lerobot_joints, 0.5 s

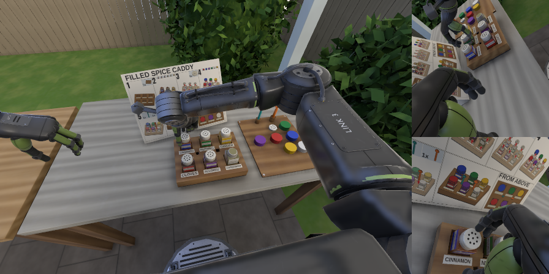R joints 92 14 -99 99 60 -90 109, 486 1 128, -8 4 -100, 93 -36 -9, 58, tips 15 10 125, 24 83 126, 6 83 125, -10 40 66, -21 39 60. L joints 75 76 -64 98 119 -82 -58, 412 334 211, -1 0 -100, -17 99 0, 61, tips 15 -9 125, 24 -85 126, 6 -85 125, -10 -40 66, -21 -39 60. Torso joints 456. Base. Head -11 50. Camera 99 -11 573, 63 -12 -77, -19 -98 0
{"right_j1.pos": 92.4, "right_j2.pos": 13.6, "right_j3.pos": -99.0, "right_j4.pos": 99.3, "right_j5.pos": 60.1, "right_j6.pos": -90.5, "right_j7.pos": 109.0, "right_grip.pos": 60, "right_thumb_x.pos": 15.1, "right_thumb_y.pos": 10.3, "right_thumb_z.pos": 124.5, "right_index_x.pos": 24.0, "right_index_y.pos": 83.4, "right_index_z.pos": 125.6, "right_middle_x.pos": 6.4, "right_middle_y.pos": 83.3, "right_middle_z.pos": 125.2, "right_ring_x.pos": -9.6, "right_ring_y.pos": 40.4, "right_ring_z.pos": 66.1, "right_little_x.pos": -21.0, "right_little_y.pos": 38.7, "right_little_z.pos": 59.9, "left_j1.pos": 74.5, "left_j2.pos": 76.0, "left_j3.pos": -63.8, "left_j4.pos": 98.5, "left_j5.pos": 119.3, "left_j6.pos": -81.9, "left_j7.pos": -57.7, "left_grip.pos": 63, "left_thumb_x.pos": 15.1, "left_thumb_y.pos": -8.8, "left_thumb_z.pos": 124.7, "left_index_x.pos": 24.1, "left_index_y.pos": -84.6, "left_index_z.pos": 125.5, "left_middle_x.pos": 6.2, "left_middle_y.pos": -84.8, "left_middle_z.pos": 125.5, "left_ring_x.pos": -9.6, "left_ring_y.pos": -40.4, "left_ring_z.pos": 66.0, "left_little_x.pos": -21.4, "left_little_y.pos": -38.8, "left_little_z.pos": 59.7, "t1.pos": 456.3, "forward.pos": 0.0, "left.pos": 0.0, "turn_left.pos": 0.0, "pan.pos": -10.9, "tilt.pos": 50.0}

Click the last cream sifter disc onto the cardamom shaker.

{"right_j1.pos": 94.2, "right_j2.pos": 29.9, "right_j3.pos": -100.5, "right_j4.pos": 106.2, "right_j5.pos": 59.0, "right_j6.pos": -89.3, "right_j7.pos": 106.8, "right_grip.pos": 60, "right_thumb_x.pos": 15.1, "right_thumb_y.pos": 9.5, "right_thumb_z.pos": 124.6, "right_index_x.pos": 24.0, "right_index_y.pos": 83.2, "right_index_z.pos": 125.6, "right_middle_x.pos": 6.3, "right_middle_y.pos": 84.1, "right_middle_z.pos": 125.2, "right_ring_x.pos": -9.7, "right_ring_y.pos": 40.6, "right_ring_z.pos": 65.3, "right_little_x.pos": -20.7, "right_little_y.pos": 38.6, "right_little_z.pos": 59.9, "left_j1.pos": 74.6, "left_j2.pos": 76.0, "left_j3.pos": -63.7, "left_j4.pos": 98.4, "left_j5.pos": 119.4, "left_j6.pos": -82.1, "left_j7.pos": -57.7, "left_grip.pos": 64, "left_thumb_x.pos": 15.1, "left_thumb_y.pos": -8.4, "left_thumb_z.pos": 124.7, "left_index_x.pos": 24.2, "left_index_y.pos": -84.7, "left_index_z.pos": 125.5, "left_middle_x.pos": 6.2, "left_middle_y.pos": -85.7, "left_middle_z.pos": 125.4, "left_ring_x.pos": -9.6, "left_ring_y.pos": -40.5, "left_ring_z.pos": 65.5, "left_little_x.pos": -21.2, "left_little_y.pos": -38.8, "left_little_z.pos": 59.7, "t1.pos": 455.4, "forward.pos": 0.1, "left.pos": 0.0, "turn_left.pos": 0.0, "pan.pos": -10.7, "tilt.pos": 50.0}
